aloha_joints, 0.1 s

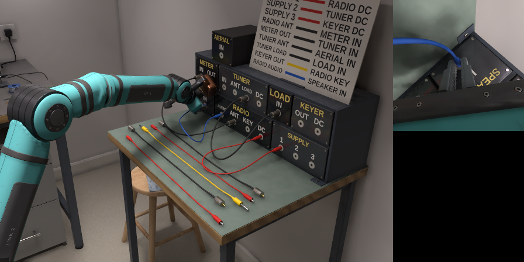R joints -12 28 78 10 20 29, 1081 230 46, 78 23 -59, 16 84 53, 11. Camera 15 -841 688, 62 64 -45, 72 -70 -1
[-0.209, 0.497, 1.354, 0.175, 0.349, 0.502, 0.10]

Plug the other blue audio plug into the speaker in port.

[-0.205, 0.512, 1.337, 0.178, 0.345, 0.496, 0.00]
